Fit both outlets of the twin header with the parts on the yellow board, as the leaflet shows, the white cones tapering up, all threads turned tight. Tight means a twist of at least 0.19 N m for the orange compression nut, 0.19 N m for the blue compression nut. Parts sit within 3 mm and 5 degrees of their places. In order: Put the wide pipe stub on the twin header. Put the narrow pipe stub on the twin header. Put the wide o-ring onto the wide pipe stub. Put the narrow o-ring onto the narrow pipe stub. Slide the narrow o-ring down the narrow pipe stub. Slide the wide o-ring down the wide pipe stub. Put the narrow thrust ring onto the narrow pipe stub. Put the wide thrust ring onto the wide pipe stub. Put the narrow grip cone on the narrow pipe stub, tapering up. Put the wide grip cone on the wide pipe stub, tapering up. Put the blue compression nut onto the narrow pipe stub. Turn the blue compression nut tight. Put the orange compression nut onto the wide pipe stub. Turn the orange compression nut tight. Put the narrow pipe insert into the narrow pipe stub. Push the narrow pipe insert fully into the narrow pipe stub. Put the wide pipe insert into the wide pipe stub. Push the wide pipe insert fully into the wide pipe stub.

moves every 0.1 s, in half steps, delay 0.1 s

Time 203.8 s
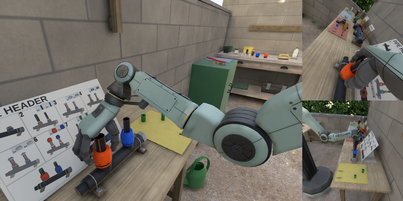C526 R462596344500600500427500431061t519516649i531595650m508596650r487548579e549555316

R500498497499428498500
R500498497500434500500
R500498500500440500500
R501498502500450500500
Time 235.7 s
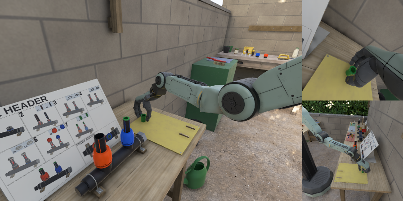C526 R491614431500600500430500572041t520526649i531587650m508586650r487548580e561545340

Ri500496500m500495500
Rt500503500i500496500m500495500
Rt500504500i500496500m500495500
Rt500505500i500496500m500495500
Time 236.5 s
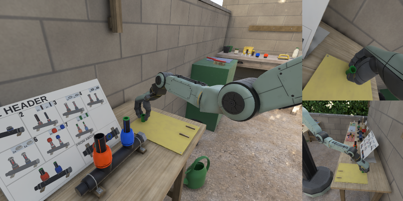C526 R491614431500600500430500572021t520536649i531576650m508574650r487548580e561545340

Ri500496500m500501500
Rt500507498i500498499m500496498
Rt502519495i499495498m500491497r500500497
Rt503520495i499495498r500500496
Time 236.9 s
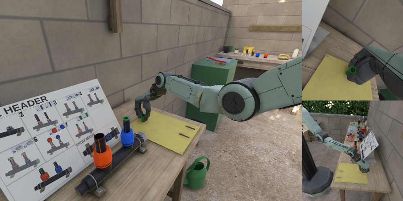C526 R491614431500600500430500572018t519537649i531574650m508573650r487548580e561545340

R500492500t502520494i499492498m499491497
R500484500i498491497m499489495r500500496
R500476497i498490497
R498470491500498500500r500500497
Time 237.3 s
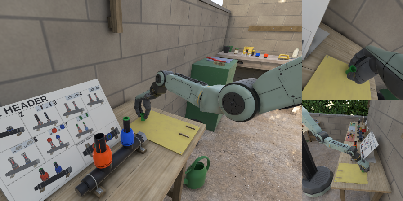C526 R491612431500600500430500572016t520539648i531575650m508573650r487548575e561545340

R493454480500496500500t502519494m500490496r500501497
R489442468500494500500
R483432450500492500500t502520493m500489496r500501497
R478426437500490500500t503523492i498489496m500488495r500501497
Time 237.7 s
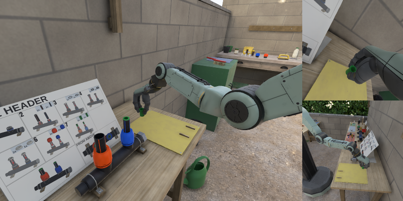C526 R490601426500600501428499569016t520539649i530575650m508573650r487549571e562549337

R476426428499488498500t503526490i498487496m499486494
R476430423499486498500t503527489i498486495m499485493r500501498
R473434420497484500500r500502499
R474436417497484500500t503526490
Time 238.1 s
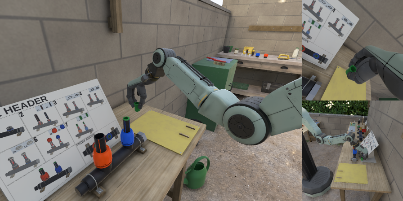C526 R484585410499600502422499562015t520540648i531575650m508573650r487550568e561554329

R473440416497484500500
R471444414497484500500
R472448411499484498500
R471452410499484498500
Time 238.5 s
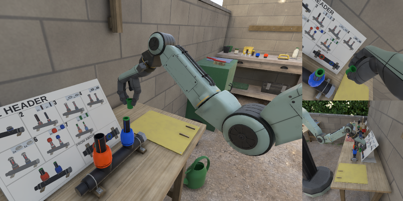C526 R479572392499600501415499553015t520540648i531574649m508573650r487552568e559556324

R468456407497486500500
R467462405497486500500
R467470402499486498500
R466480401499488498500
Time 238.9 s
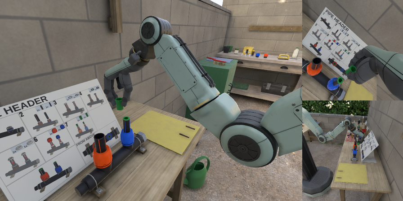C526 R472563371499600501410499543015t520540648i531574649m508573650r487552568e555557317

R469492404497490500500
R474504415497490500500
R480510435
R486512458498496501500
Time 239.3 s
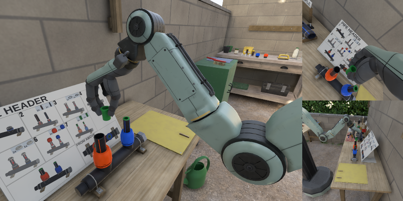C526 R466562351500600501407500537015t520540648i531574649m508573650r487552568e552559309

R493508480t502523492i498488496m500487494r500500499
Rt502518494i498491497m500489495
hold
hold
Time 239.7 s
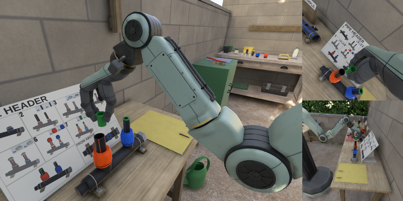C526 R465564347499600500407499536016t520539648i531574649m508573650r487552567e552561306

R494508489
R489518481499500498500
R489530481
R490534487
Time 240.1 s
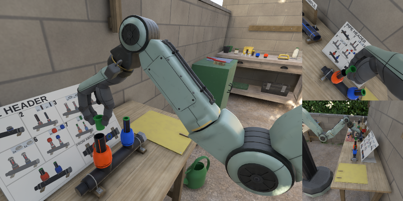C526 R463566345500600500407500536016t520539648i530574649m508573650r487552567e552561305

R497530492
R500522497
R500520500
R500522500
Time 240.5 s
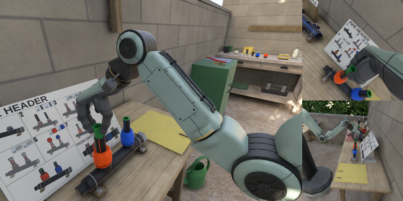C526 R462572344500600500407500536016t520539648i530574649m508573649r487552567e554563303

R500530500t502522493i499490497m499489495
R501536502t502525492i499489497m499488495
R501532502t503527490i498488496m499486494
hold
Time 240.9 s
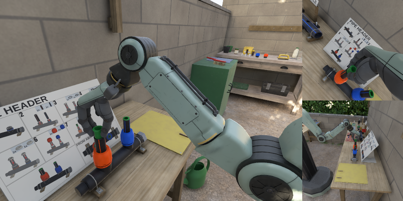C526 R462575344499600500407499536015t520539648i531573649m508572649r487552567e555564302

R500520500500500497500
Rt503528490m499487495
hold
Rt502521493i499491497m500490496
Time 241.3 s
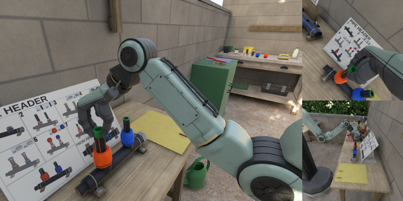C526 R462575344499600501407499536015t520539648i530573649m507572649r487552567e556564302

R500516500t501507498i500497499m500497499
R500514500t500499500i500501500m501500500
R500510500m500501500
R502506499i499501500
R502504499t500500499i500501500m500502501
R503502500t500498499i500503500m500504501
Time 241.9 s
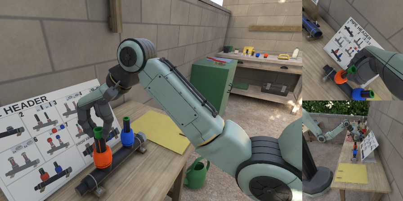C526 R462576344500600501407500536019t520536649i530575649m508572648r487552567e556564302

R501500502t500494500i500508501m500510502r500498504
R500498500t500493501m500512502r500497507
R498492501t500495501m500512502r500497509
R498486501t500498500i500501500m500504500r500498507
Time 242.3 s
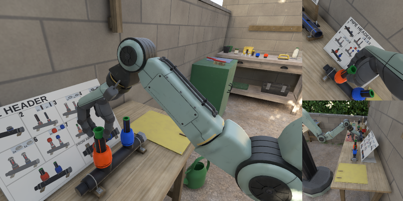C526 R462576344500600500407500536031t520531648i530582650m508581650r487550570e556564302

R500478500m500499500r500500506
R500472500m500497500
R498468501r500500502
R498468501r500500501
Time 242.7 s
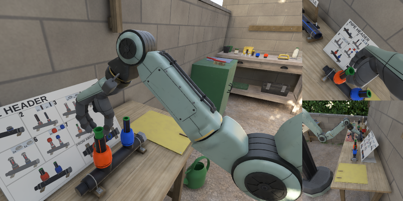C526 R462571344500600500407500536035t520530648i530583650m508584650r487549579e554563303

R500480500
R501494502
hold
R500500500
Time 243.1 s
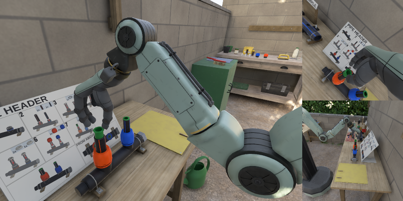C526 R462567344500600500407500536034t520530648i530583650m508583650r487549580e552561304

Ri500498500m500498500
Rt500504500i500495500m500495500
Rm500495500
Ri500495500m500495500
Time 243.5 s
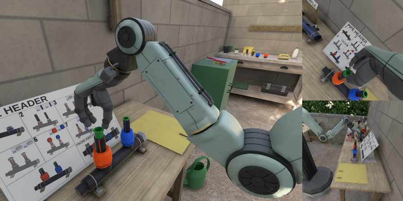C526 R462567344500600500407500536030t520531648i530580650m508580650r487549580e551561304

Rt500503501i500495500m500495500
Rt500503501i500495500m500495500
Rt499504500i500495500m500495500
Rt499506500i500495500m500494500
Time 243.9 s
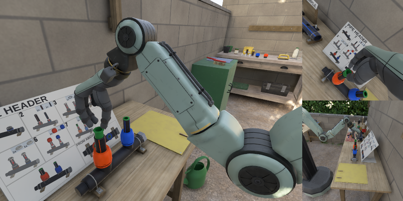C526 R462567344500600500407500536020t520535649i530574650m508574650r487549580e552561304

Rt500506500i500495500m500495500
Rt500505500i500494500m500494500
Rt500506500i500494500m500494500
Rt500506500i500494500m500494500
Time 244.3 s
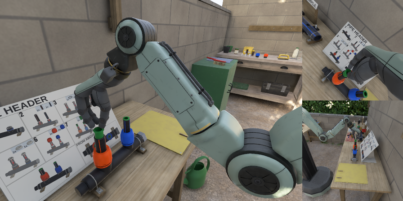C526 R462567344500600500407500536007t520541649i530567650m508567650r487549580e552561304

Rt500506500i500495500
Rt500506500
Rt500504499i500497499m500498499
R500510500t500506498i500497499m500497499r500500498
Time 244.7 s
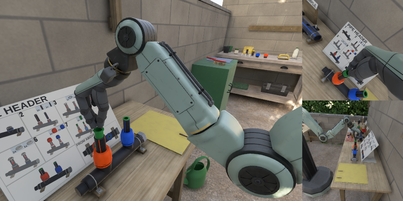C526 R462567344500600500407500536000t520548649i531562651m508562650r487549580e552561304

R500522500r500500497
R500528500t500503499i500499499m500499499r500500496
R502532499m500499499
R503542500t500503499r500501498
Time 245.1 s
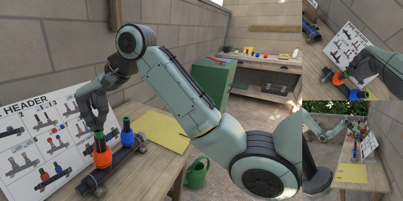C526 R461569344499600501407499536000t519549649i531561650m508561650r487549576e553562303

R503550500t501507498i499497499m500497499r500501498
R503552500t501510497i498496499m500495498r500500497
R503550500r500500497
R504540499i499496499r500501497
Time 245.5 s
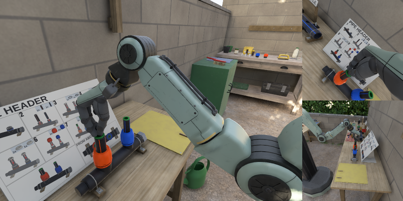C526 R461574344498600501407498536000t519550648i530560649m508560649r487549573e555563302

Rt501509497i500498499m500498499r500501497
Rt501508497r500501497
R504534502r500501498
R506520501t501510497i499497499m499497499
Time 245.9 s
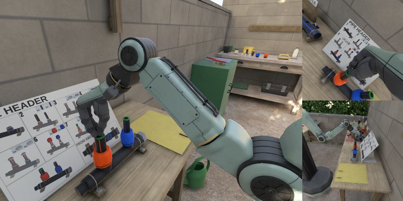C526 R461575344497600501407497536000t519550648i530559649m508560649r487550570e556564302

R504506499r500501499
R503502500
Rt501508497i499496499
Rt501507498i499497499
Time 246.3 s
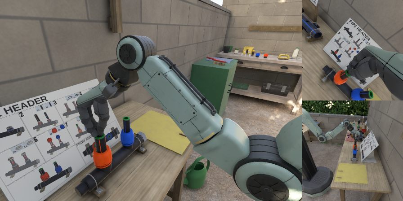C526 R462574344500600500407500536000t519551648i531561650m508561650r487552568e555564302

Rm500497499
Rt501504499i499498499m500498499
Rt501501500i500499500m501500500r500499501
R500496500t500494500i501507501m501507500r500499503
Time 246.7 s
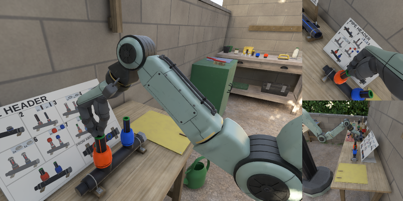C526 R462574344500600500407500536000t519550649i531561650m508561650r487552568e555563302

R502486499t500480501i502518502m501519501r500499506
R500474500t500471500i501526500m501524500r500500508
R504462499t500475500i500523500m499525500r500499507
R517452493i499516498r500498505
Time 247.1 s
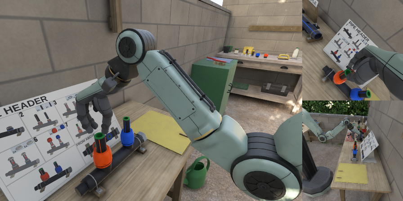C526 R462570344500600500407500536033t519529649i532581651m509581650r487550575e554563303

R535450484m499508500r500498503
R560458470i499504500
R574470462
R566476468
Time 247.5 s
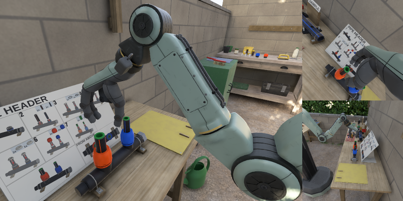C526 R472560339500600501407499536054t519519649i531593650m508593650r487548579e554563303

R546482478
R522490489
hold
hold
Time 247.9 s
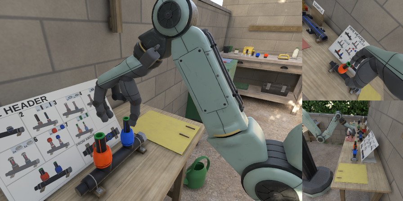C526 R480557335500600501407499536055t519519649i531593650m508593650r487548579e558565301

hold
hold
hold
hold
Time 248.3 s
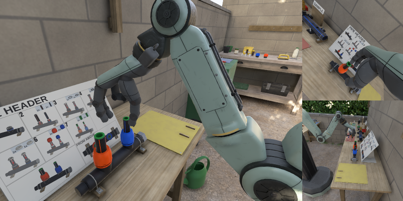C526 R480557335500600500407500536055t519519649i531593650m508593650r487548579e558565301

hold
hold
hold
hold
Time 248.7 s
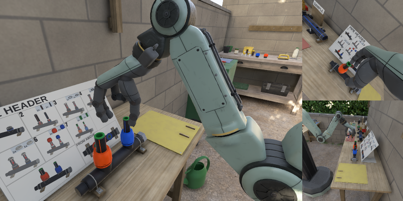C526 R480557335500600500407500536055t519519649i531593650m508593650r487548579e558565301

hold
hold
hold
hold
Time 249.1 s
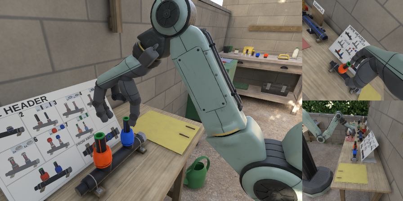C526 R480557335500600500407500536055t519519649i531593650m508593650r487548579e558565301

done
